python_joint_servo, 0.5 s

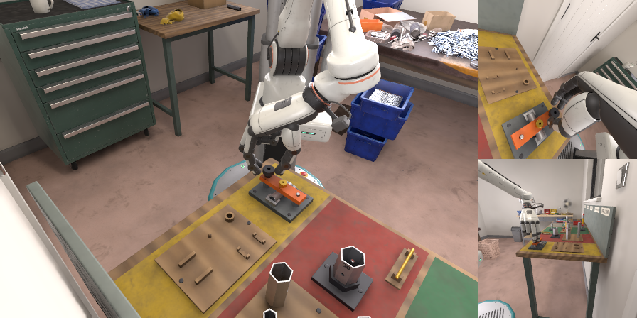R joints -14 12 108 -63 91 94, 544 -12 78, -1 0 -100, -4 -100 0, 31, tips 21 40 176, 34 92 178, 9 92 178, -14 59 91, -31 56 82. Torso joints 430. Base. Camera 1096 -1 556, -76 -12 -64, -17 99 2
arm.servo_j([-0.253, 0.202, 1.887, -1.103, 1.586, 1.633])
arm.gripper.move(0.031)
arm.move_thumb(0.021, 0.040, 0.176)
arm.move_index(0.034, 0.092, 0.178)
arm.move_middle(0.009, 0.092, 0.178)
arm.move_ring(-0.014, 0.059, 0.091)
arm.move_little(-0.031, 0.056, 0.082)
torso.move(0.430)
base.move(0.000, 0.000, 0.000)

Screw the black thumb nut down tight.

arm.servo_j([-0.154, -0.103, 2.240, -0.980, 0.813, 1.150])
arm.gripper.move(0.026)
arm.move_thumb(0.022, 0.043, 0.176)
arm.move_index(0.034, 0.088, 0.178)
arm.move_middle(0.009, 0.088, 0.178)
arm.move_ring(-0.014, 0.057, 0.094)
arm.move_little(-0.030, 0.055, 0.084)
